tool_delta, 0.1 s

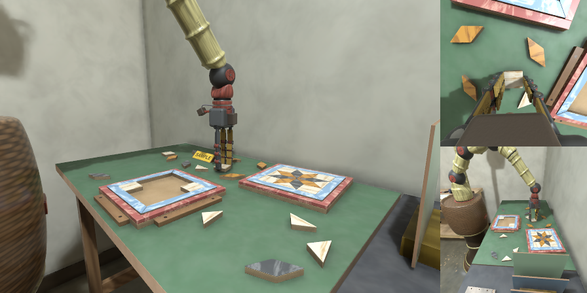R 7 207 747, 0 100 0, -46 0 -89, 44. Camera 1059, 0 20 98, 100 0 0

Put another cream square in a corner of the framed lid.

R497508478500500493496
